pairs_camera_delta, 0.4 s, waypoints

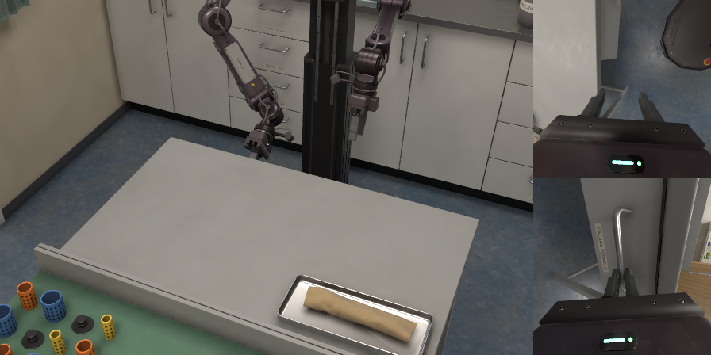R -55 -14 2133, -34 90 -26, -23 -35 -91, 10. L 258 -126 1981, -12 92 37, 40 -29 87, 61. Base. Camera 2069, -1 -78 -62

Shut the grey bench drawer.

R: position x=-9 y=+10 z=-13 rotation rx=-0.6 ry=+0.0 rz=+0.2 grip=-10 | L: position x=+0 y=+1 z=+0 rotation rx=+0.1 ry=+0.0 rz=+0.0 | base forward=+0 left=+0 turn_left=+0.0
